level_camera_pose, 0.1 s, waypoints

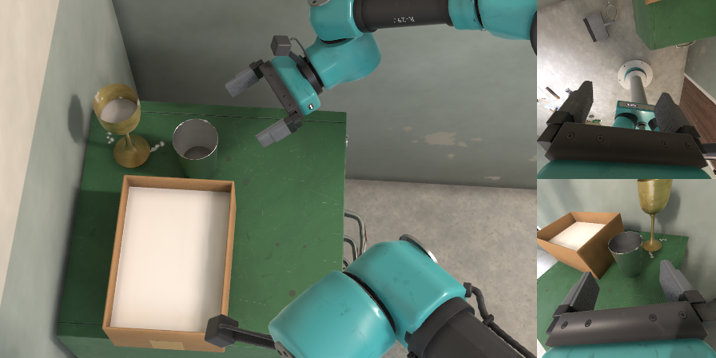R -24 1181 635, -85 26 -47, -48 1 88, 94. L 54 888 163, 0 100 0, 45 0 89, 94. Camera 1285, 0 92 40, 100 -1 0
R494795409415526453452501588094 L514722291500600500545500589094

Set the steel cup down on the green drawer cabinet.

done
